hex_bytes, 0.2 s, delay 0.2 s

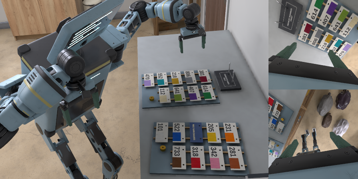R -244 725 861, 0 100 0, -72 0 -70, 110. L 234 885 1527, 4 100 -1, -98 4 -20, 110. Base. Camera 1088, -5 59 80, 100 9 0

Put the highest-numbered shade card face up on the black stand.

80080080080080080000081F8068A67FB7F98C8000800800800
